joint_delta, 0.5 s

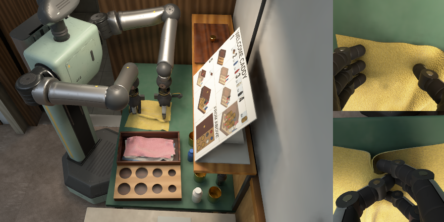R joints 95 -11 -110 108 -68 -2 91, 308 107 820, -1 1 -100, -46 89 1, 0, tips 0 0 140, 23 -6 143, 0 9 148, -23 -8 142. L joints 103 35 -125 116 -62 -2 -79, 448 187 818, 0 1 -100, 42 -91 -1, 66, tips 0 44 145, 23 -39 146, 0 -40 147, -23 -40 146. Torso joints 701. Base. Camera 908 -696 2065, -28 55 -78, 89 45 0

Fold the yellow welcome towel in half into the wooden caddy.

R500499499499500500500500t500507496i500500500m500485494r500500500 L500540495522495490544501t500499500i500496501m500498500r500498500 B500500500
